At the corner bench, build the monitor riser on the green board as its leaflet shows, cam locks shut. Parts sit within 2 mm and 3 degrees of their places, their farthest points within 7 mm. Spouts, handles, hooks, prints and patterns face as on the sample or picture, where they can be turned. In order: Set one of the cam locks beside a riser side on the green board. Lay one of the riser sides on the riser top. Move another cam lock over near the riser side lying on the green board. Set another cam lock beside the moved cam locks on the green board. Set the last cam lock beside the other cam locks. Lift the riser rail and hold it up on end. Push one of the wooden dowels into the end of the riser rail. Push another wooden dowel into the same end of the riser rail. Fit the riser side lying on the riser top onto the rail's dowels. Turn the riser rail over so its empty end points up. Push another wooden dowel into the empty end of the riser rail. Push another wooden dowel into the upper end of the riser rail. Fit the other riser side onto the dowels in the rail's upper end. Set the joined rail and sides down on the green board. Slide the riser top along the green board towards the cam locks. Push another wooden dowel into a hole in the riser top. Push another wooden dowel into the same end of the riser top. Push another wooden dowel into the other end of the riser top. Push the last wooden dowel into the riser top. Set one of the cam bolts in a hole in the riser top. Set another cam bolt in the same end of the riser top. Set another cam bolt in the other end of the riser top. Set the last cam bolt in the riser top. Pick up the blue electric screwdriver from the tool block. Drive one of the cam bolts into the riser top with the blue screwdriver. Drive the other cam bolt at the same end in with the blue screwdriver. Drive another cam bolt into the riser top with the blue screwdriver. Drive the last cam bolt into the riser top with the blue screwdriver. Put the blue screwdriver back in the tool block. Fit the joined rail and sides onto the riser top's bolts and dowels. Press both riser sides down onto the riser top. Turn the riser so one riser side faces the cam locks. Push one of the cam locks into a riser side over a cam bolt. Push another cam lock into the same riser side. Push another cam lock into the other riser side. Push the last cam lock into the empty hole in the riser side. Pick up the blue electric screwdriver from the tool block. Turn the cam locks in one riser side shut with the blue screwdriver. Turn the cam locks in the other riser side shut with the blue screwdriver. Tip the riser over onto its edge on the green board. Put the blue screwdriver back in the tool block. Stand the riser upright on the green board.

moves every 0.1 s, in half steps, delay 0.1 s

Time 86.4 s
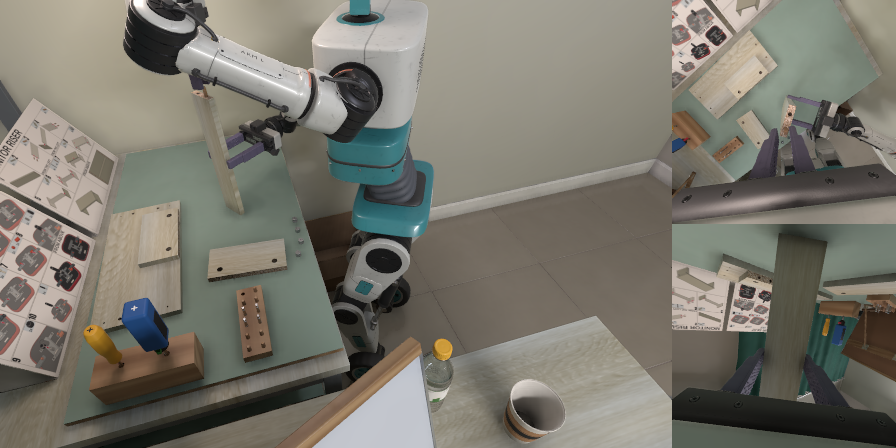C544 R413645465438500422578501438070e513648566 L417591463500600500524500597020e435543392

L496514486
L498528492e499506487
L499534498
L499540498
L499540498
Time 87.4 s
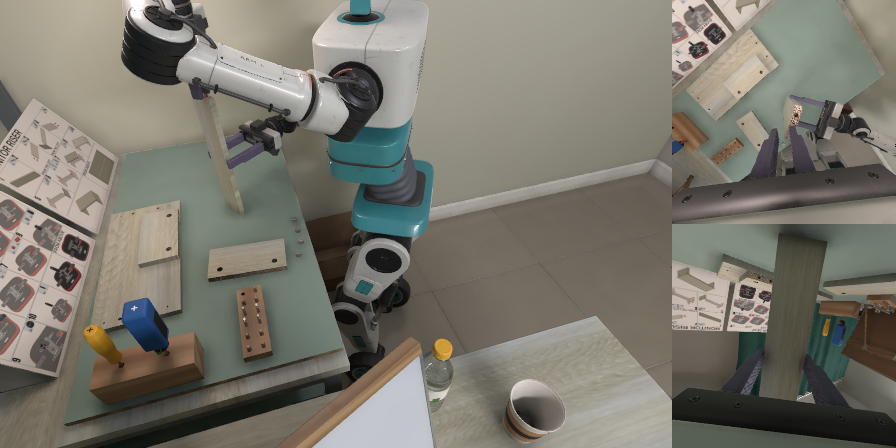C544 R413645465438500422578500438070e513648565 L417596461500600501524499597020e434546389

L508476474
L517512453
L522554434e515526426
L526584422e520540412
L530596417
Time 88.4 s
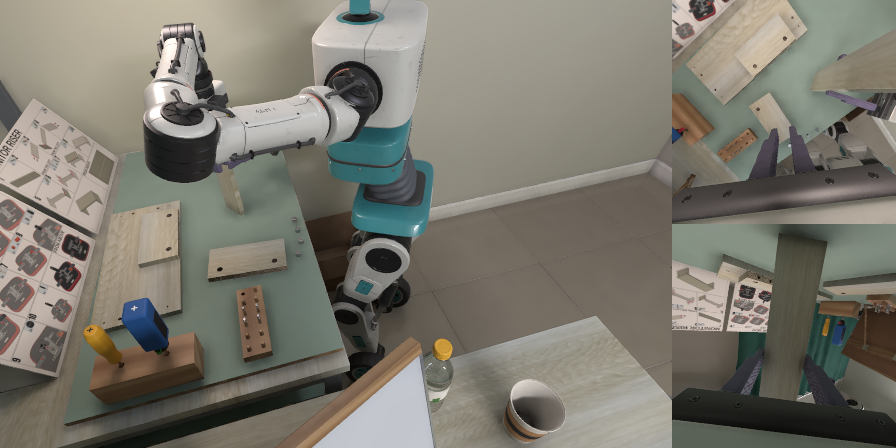C544 R413645465438500422578500438070e514648565 L429627426500600500524500597020e447564355

L519596417
L517594418
L517594418
L521594418
L531592419
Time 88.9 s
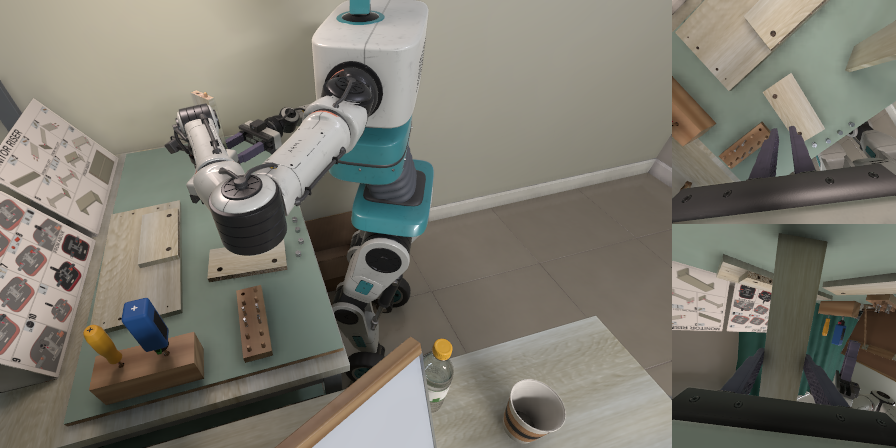C544 R413645465438500422578500438070e514648566 L434654403501600500524499597020e469581338

L540590426e597526476
L537582441e575522486
L527572459e544510493
L515562478
L505552493
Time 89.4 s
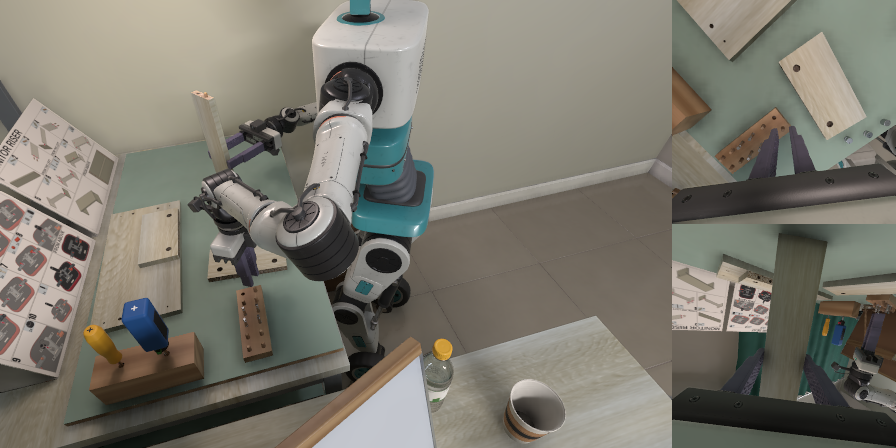C544 R413645465438500422578500438070e513648566 L443679386500600500524500597020e490586333

L500538500
L500524500
L500510500
hold
L498500501
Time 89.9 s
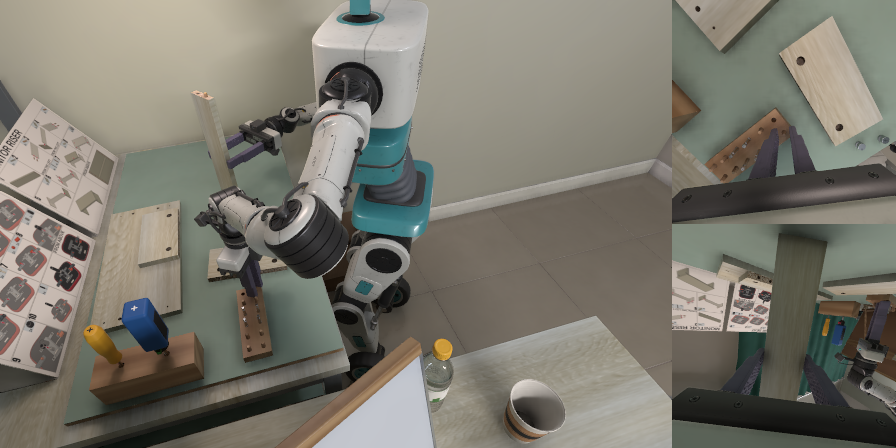C544 R413645465438500422578500438070e513648566 L444685386500600500524500597020e487586333

hold
L500500500500500500480
L500500500
hold
hold
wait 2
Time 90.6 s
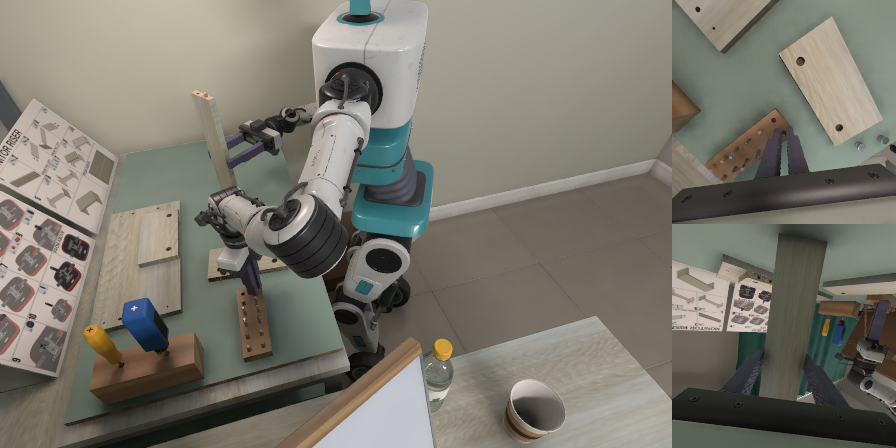C544 R413645465438500422578500438070e513648566 L444685386500600500524500597007e486586333

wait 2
L500498500
L500490500
L500476500
L498454501
L495436503
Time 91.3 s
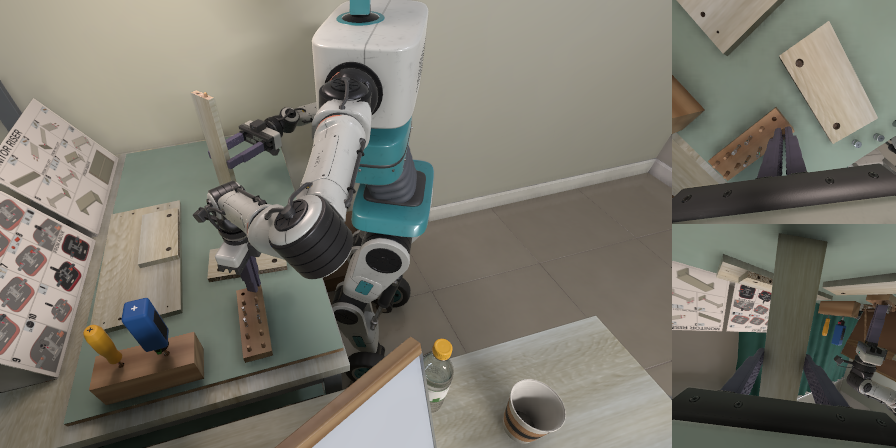C544 R413645465438500422578500438070e513648566 L443681386500600500524500597006e488586333

L483424510
L464418521
L444412535
L430410543
L425410546
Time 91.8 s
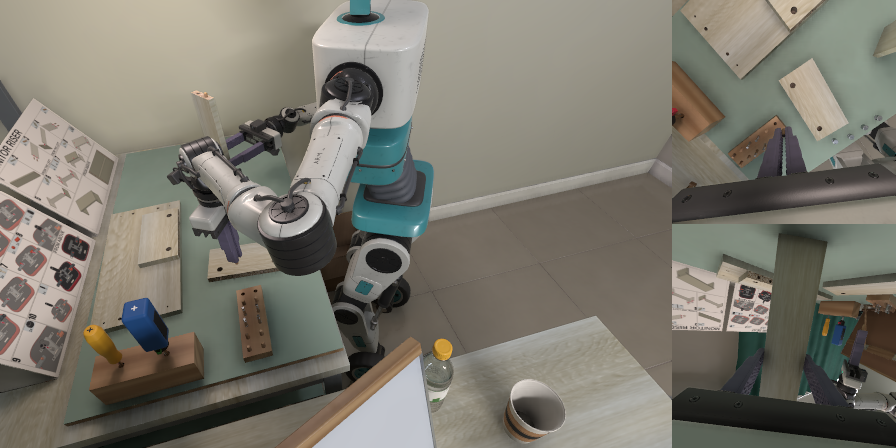C544 R413645465438500422578500438070e513648566 L432656393500600500524500597006e479584335

L422408548
L422408548
L423408547
L423410547e426450552
L424410549
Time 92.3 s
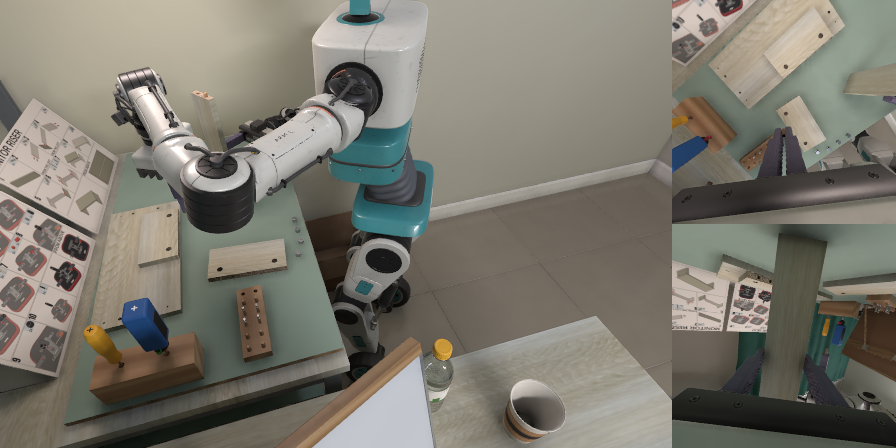C544 R413645465438500422578500438070e513648566 L413632405501600500524500597006e459576344

L431412552
L442418559
L468428576
L494440594
L513448606e465454574
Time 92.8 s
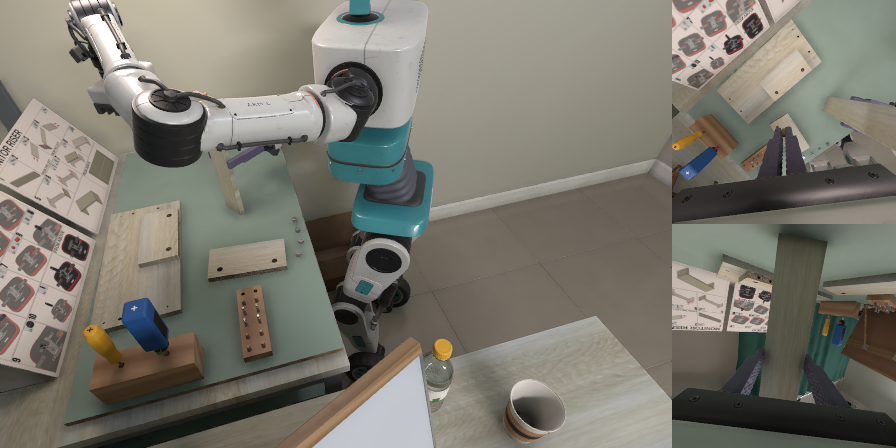C544 R413645465438500422578500438070e513648566 L399608426501600500524500597006e439561366

L522452612e470452580
L525454615e473458585
L526454617e478462589
L526454612e486464591
L525458601e493468587
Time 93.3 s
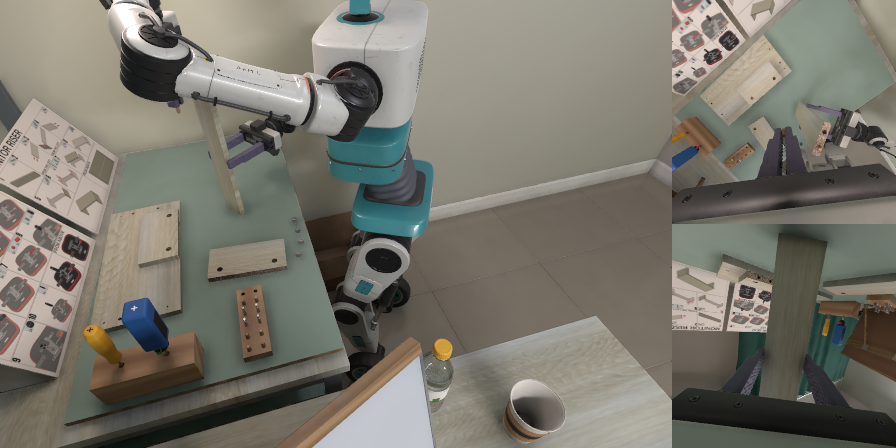C544 R413645465438500422578500438070e513648566 L406595458500600499524501597006e432548391

L518470575
L511482547
L503492521
hold
hold
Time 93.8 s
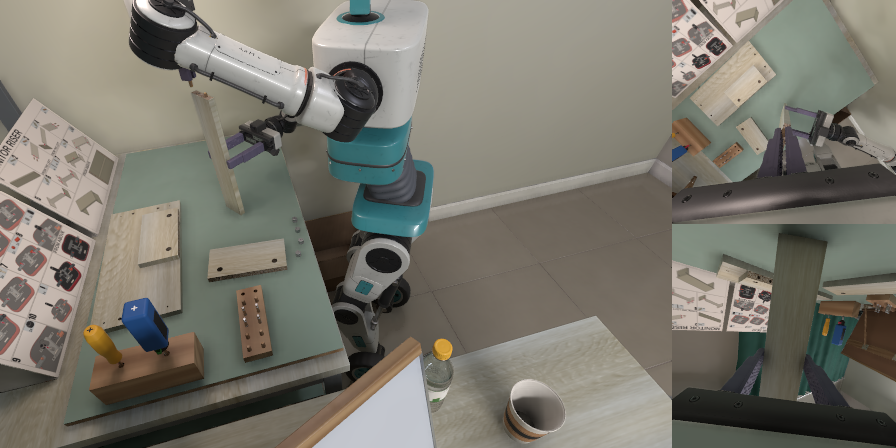C544 R413645465438500422578500438070e513648566 L409590470500600500524500597006e432545402

hold
L503502498
L508506498
L512510497
L514514496
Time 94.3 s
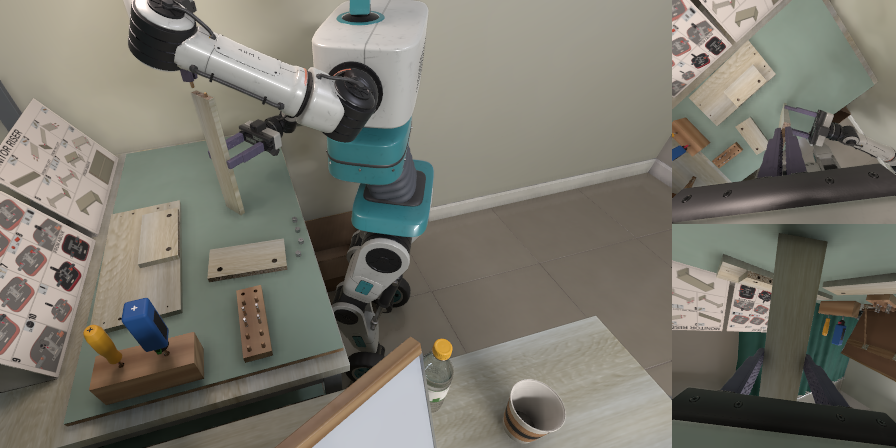C544 R413645465438500422578500438070e513648566 L410591469500600500524500597006e432545401

L510514497
L503514498
L500514500
L500512500
L500510500
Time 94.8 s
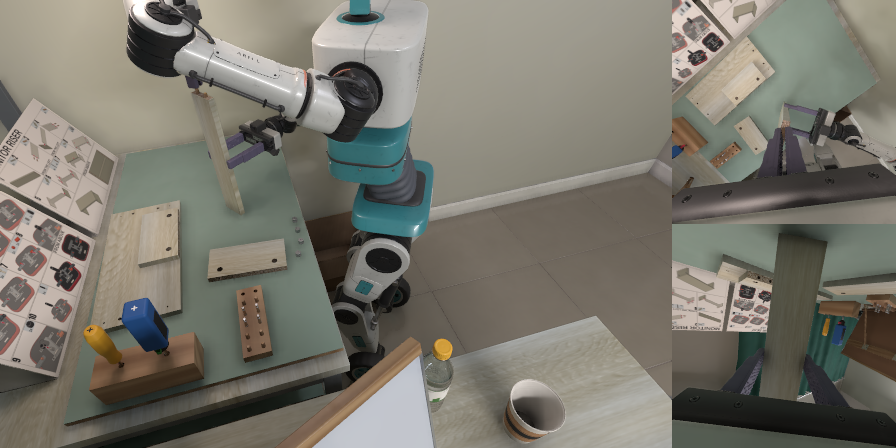C544 R413645465438500422578500438070e513648566 L411595469500600500524500597006e431547399

hold
L499506498
hold
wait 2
L500506500500500500514
L500508500
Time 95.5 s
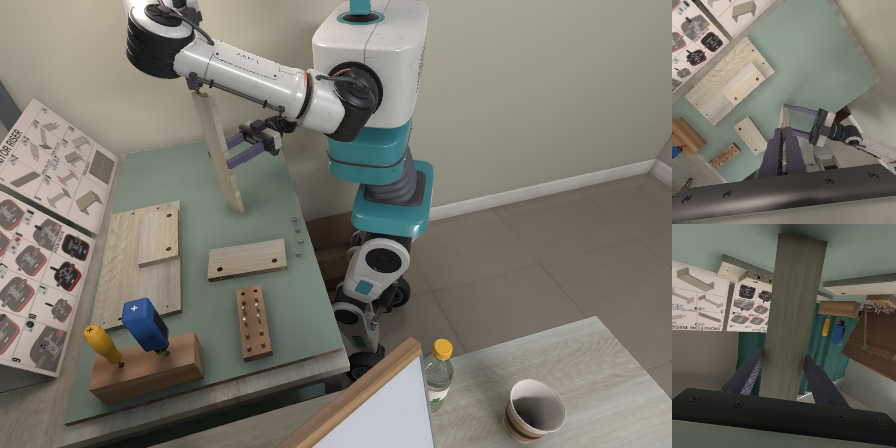C544 R413645465438500422578500438070e513648566 L411595469500600500524500597006e431547399

L499510498
L499514498
hold
L500502500
L500496500
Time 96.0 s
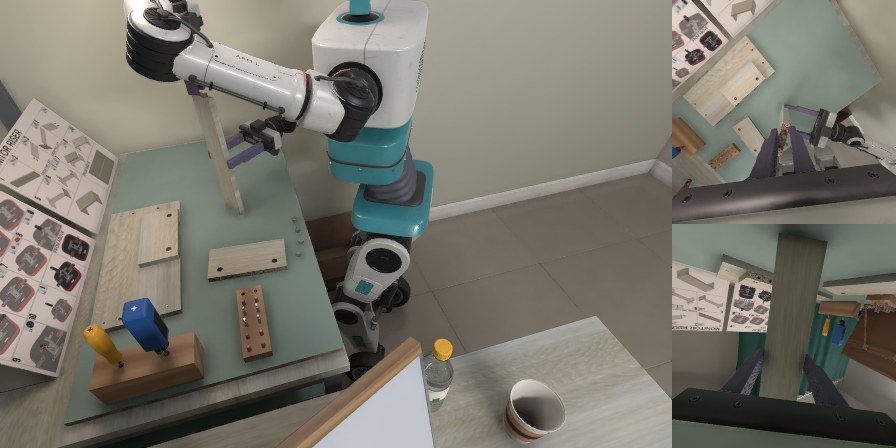C544 R413645465438500422578500438070e513648566 L411598469500600500524500597020e430548398

L500488500
L499472498
L500464496
L497474488e510484497
L494490482
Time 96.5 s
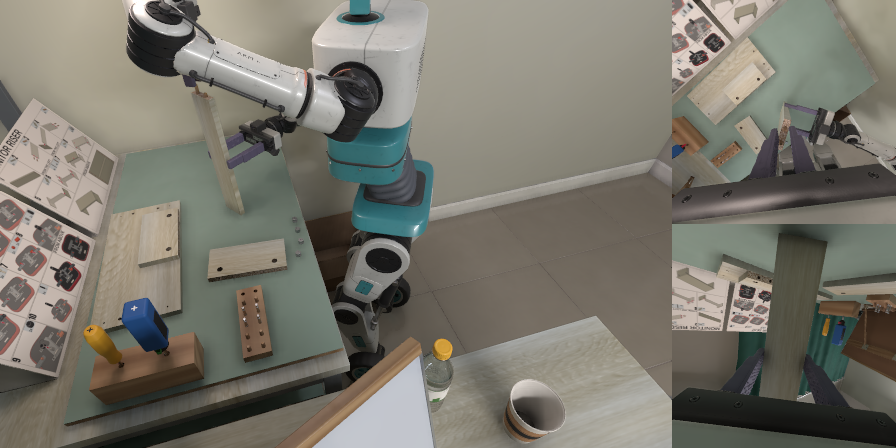C544 R413645465438500422578500438070e514648566 L411592468500600500524500597020e431546399

L495506484
L497520490
L498532497
L499536498
L501538497
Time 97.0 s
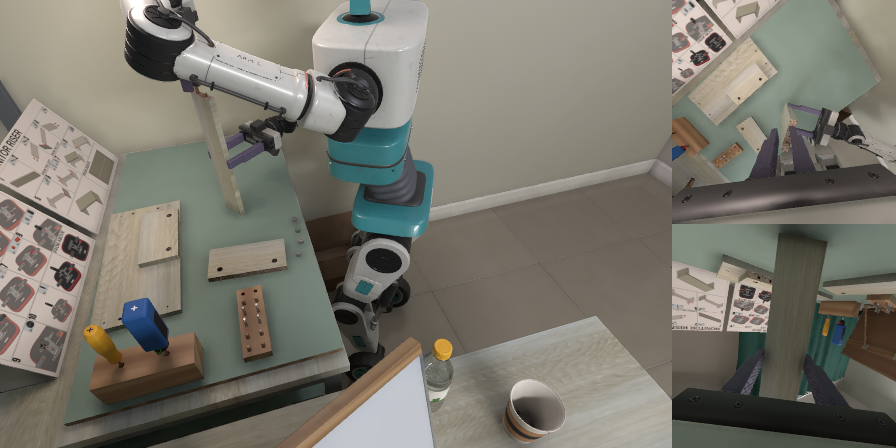C544 R413645465438500422578500438070e513648566 L411595465500600501525499597020e432547396

L499538498
hold
L500522496
L500502496
L497480495495498499540
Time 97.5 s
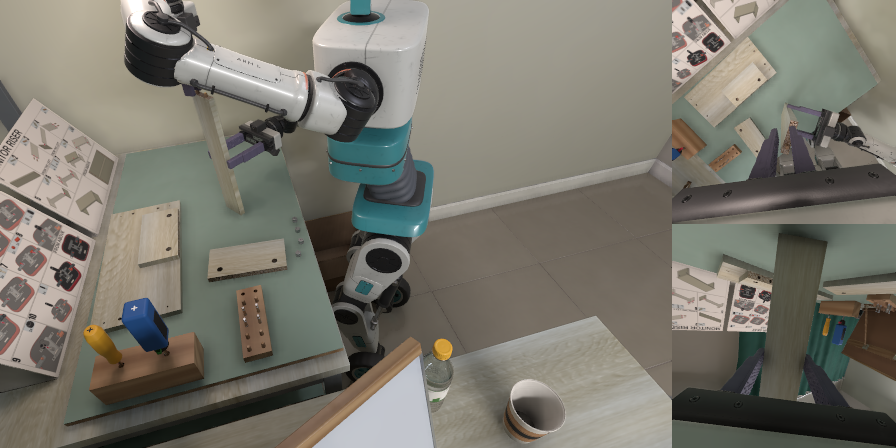C544 R413645465438500422578500438070e513648566 L411597465500600501524499597020e431549395

L491466493497488499540
L484474489498474501540
L467518475498452501540e503498485
L452562466500432500540e498516469
L444590459500422500540
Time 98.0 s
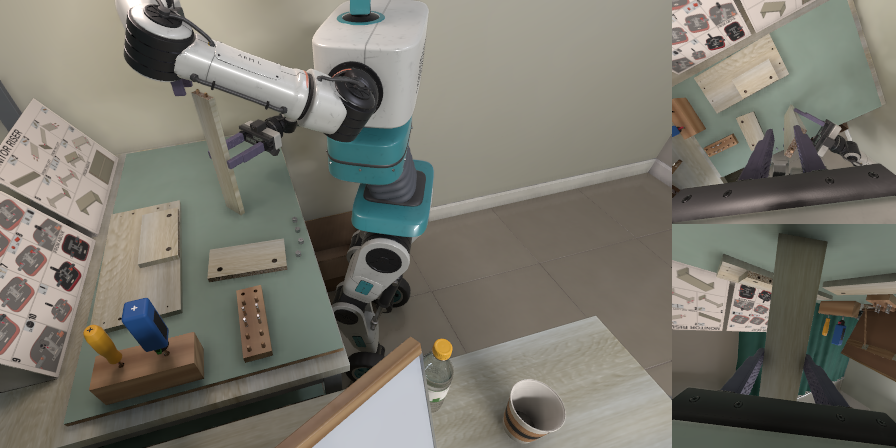C544 R413645465438500422578500438070e514648566 L404598460500600500489500599058e432548393

L443600457500416500540
L443602457500416500540
L444604459501418502540e491538477
L447608461501424502526e491538484
L451610464500430500500e491540489
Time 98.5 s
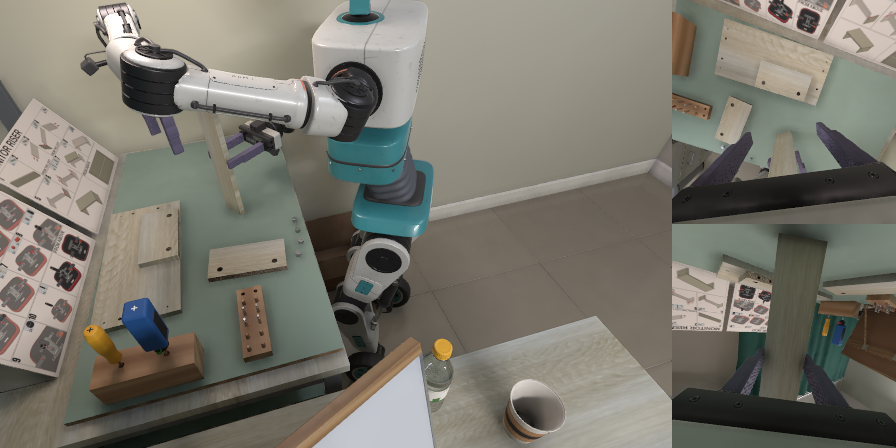C544 R413645465438500422578500438070e513648566 L389624450500600500426500568124e430557387

L453610467500432500500
L454612469499434503500
L456612468499436503500
L457610470501438502500
L459608469501440502500e489550513
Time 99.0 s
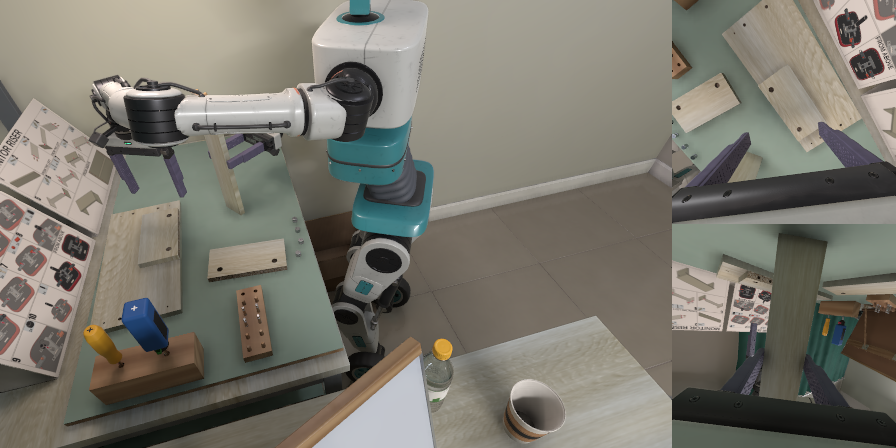C544 R413645465438500422578500438070e513648566 L377655440501600500400501510124e426571386

L462600471501444502500
L471572482501458502500
L482544490498474501500
L491518496499488503500
L497506499501498502500
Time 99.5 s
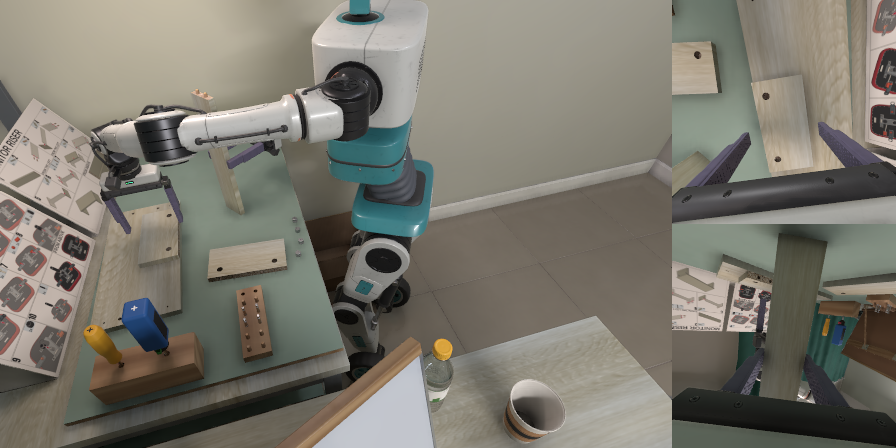C544 R413645465438500422578500438070e514648566 L369676434501600499405500470124e424583390

hold
hold
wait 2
L500498500
hold
hold
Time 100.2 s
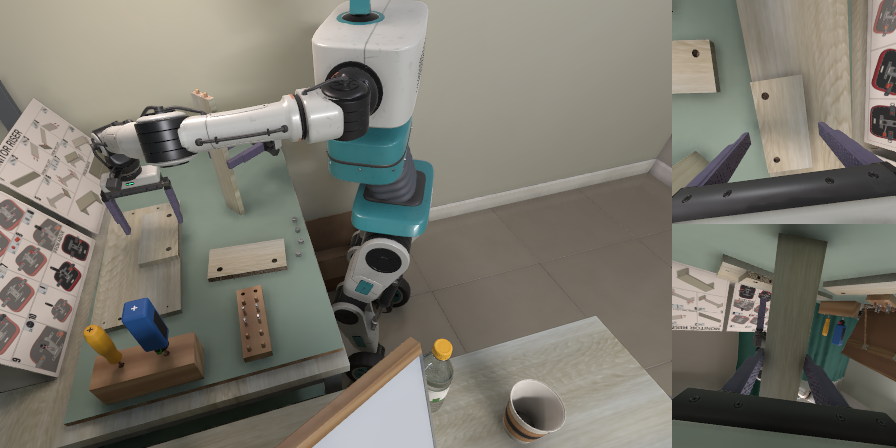C544 R413645465438500422578500438070e514648565 L369676434500600500405500470124e424583390

hold
L500508500
L500518500
L500534500
L500544500
L500540500
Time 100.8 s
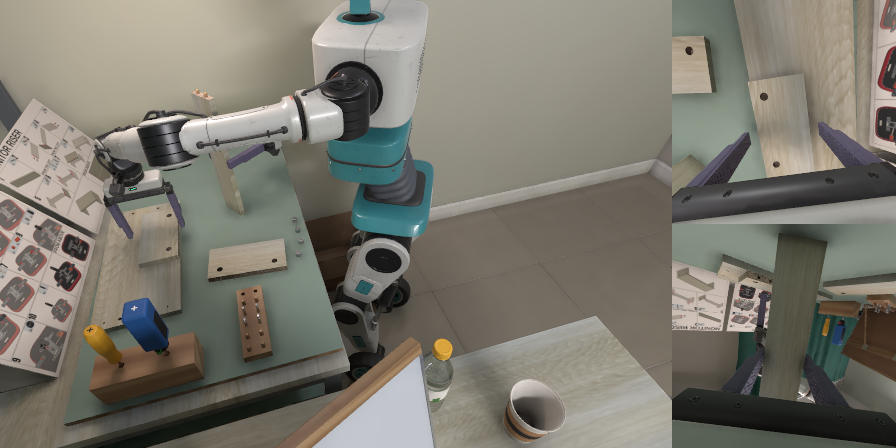C544 R413645465438500422578500438070e514648565 L369681434500600500405500470124e424585391

L500528500500498500460
L500514500500498500460
L500504500500500500460
hold
L500500500500500500460
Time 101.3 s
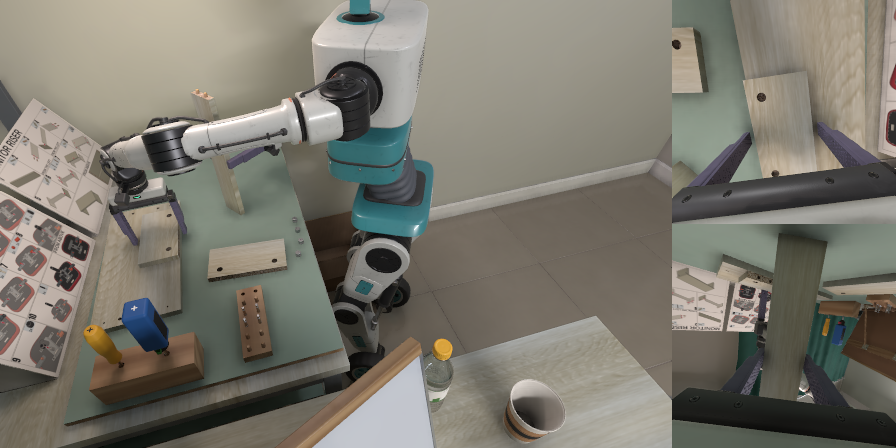C544 R413645465438500422578500438070e514648565 L369686434500600500405500470110e424589393

L499500498500500500460
L499500498500500500490
L500500500500500500490
L500500500500500500490
hold
L500498500
L500490500
L500474500e500476496
L501448502500502500500
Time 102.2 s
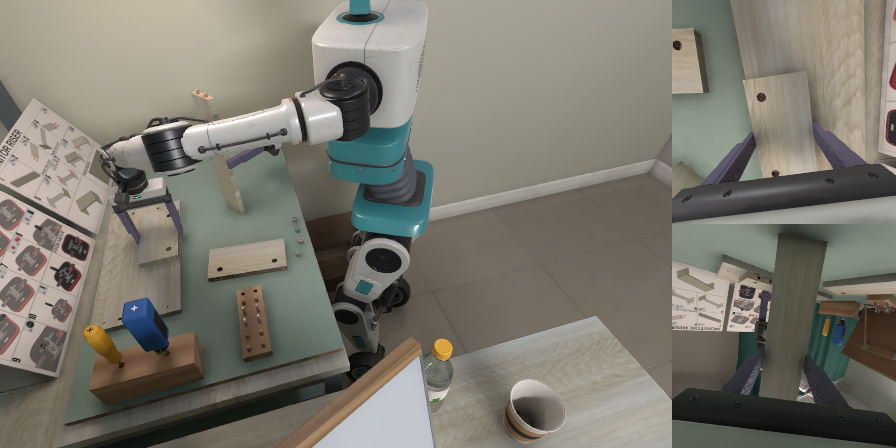C544 R413645465438500422578500438070e514648566 L369686434500600500405500470100e424589392

L506426503500508500500
L516408507500518500500
L524396509500528500500
L529386513499536498500e513440479
L532378516499540498500e515438482
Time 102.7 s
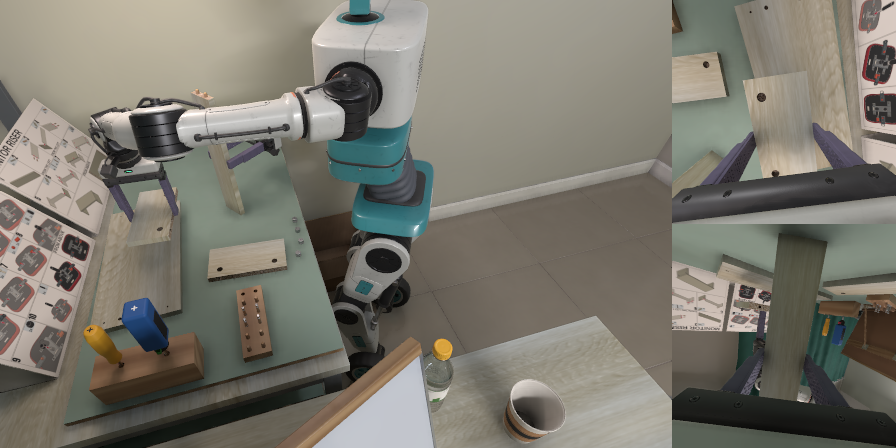C544 R413645465438500422578500438070e513648566 L372664436499600500402499483100e426577386

L535374517499540498500e518442483
L535374517499540498500e516446491
L534376515499540498500e516448495
L534374515501540497500e518448499
L535374517501542497500e516450507
